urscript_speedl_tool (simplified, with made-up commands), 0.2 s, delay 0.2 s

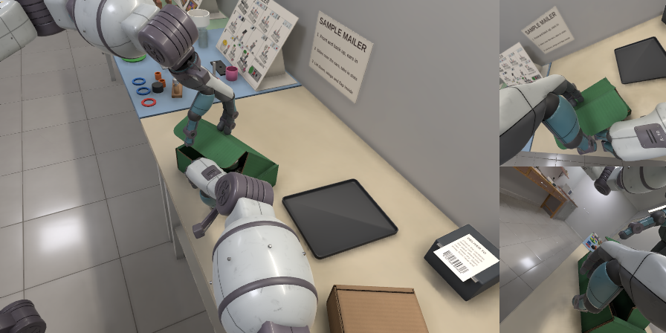R -73 641 591, -3 92 40, -58 -34 74, 53, tips 22 21 153, 30 94 155, 5 95 154. L -68 503 660, -13 98 -15, -67 -20 -72, 93, tips 21 -1 153, 30 -115 154, 6 -114 154. Base. Camera 690, 4 68 74, 100 -6 0

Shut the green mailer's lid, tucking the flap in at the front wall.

right: speedl(in_tool([-0.069, -0.187, -0.087, 0.08, 0.11, -0.02]), a=5)
right: rq_move(166)
right: set_thumb([0.001, 0.007, 0.000])
right: set_index([0.000, -0.006, 0.000])
right: set_middle([0.000, -0.005, 0.000])
left: speedl(in_tool([0.000, 0.000, 0.000, 0.00, 0.00, 0.00]), a=5)
left: rq_move(57)
left: set_thumb([0.000, 0.000, 0.000])
left: set_index([0.000, 0.000, 0.000])
left: set_middle([0.000, 0.000, 0.000])
set_base([0.000, 0.000, 0.00])
